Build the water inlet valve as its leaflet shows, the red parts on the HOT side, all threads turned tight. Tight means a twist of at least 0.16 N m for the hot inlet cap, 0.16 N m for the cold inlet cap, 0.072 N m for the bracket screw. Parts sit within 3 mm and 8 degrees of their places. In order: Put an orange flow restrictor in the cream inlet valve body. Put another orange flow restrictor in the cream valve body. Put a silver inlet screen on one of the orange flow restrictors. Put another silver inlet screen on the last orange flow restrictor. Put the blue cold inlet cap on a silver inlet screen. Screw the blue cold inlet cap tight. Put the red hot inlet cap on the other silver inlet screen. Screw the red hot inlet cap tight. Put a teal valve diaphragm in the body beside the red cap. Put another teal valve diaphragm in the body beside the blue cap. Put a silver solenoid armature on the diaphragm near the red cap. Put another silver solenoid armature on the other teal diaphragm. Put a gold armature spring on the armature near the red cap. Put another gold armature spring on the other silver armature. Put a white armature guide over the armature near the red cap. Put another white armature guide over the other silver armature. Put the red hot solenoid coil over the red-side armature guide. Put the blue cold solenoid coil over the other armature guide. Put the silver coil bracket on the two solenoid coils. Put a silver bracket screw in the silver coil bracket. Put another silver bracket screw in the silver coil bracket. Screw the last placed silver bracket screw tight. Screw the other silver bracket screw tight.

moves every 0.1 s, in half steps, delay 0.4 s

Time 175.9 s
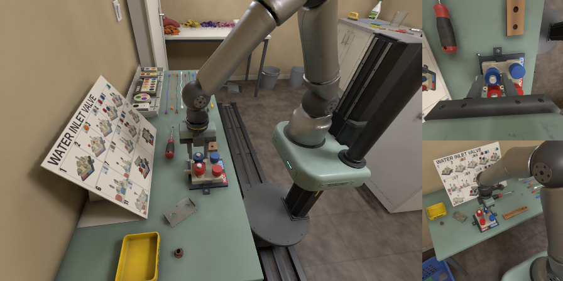C542 R494622366500600500599500513040e558504388

R474506408500468500500e462530469
R474514408500468500500
R476524414500468500500
R478534422500470500500
R482542440498476501500
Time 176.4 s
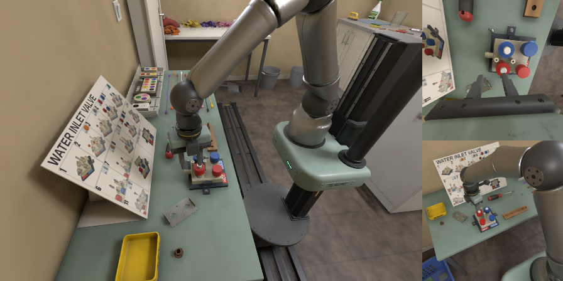C542 R488617348500600500594500533040e556506384

R489546455498480501500
R493544475498486501500
R497540487500490500500
R498532494500494500500
R499522498
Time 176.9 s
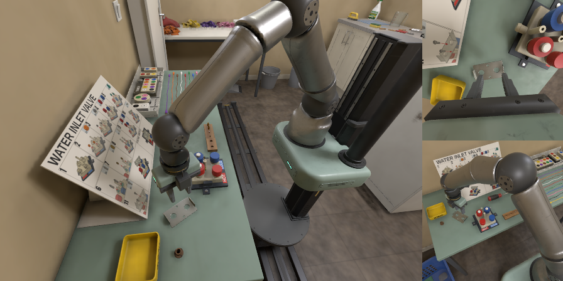C542 R483625327500600500582500558040e545517373

R500510500
hold
hold
hold
R500498500500498500540
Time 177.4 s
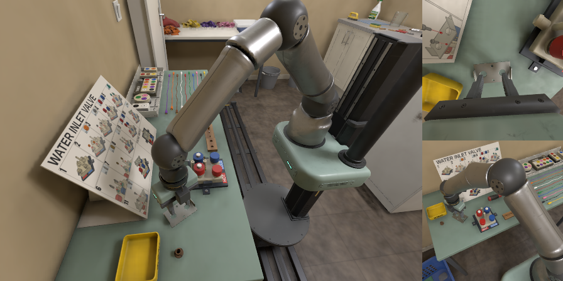C542 R482634324500600500578500563040e540523369

R500500500500498500540
R500500500500500500540
R500500500500500500530
hold
hold
R500506500
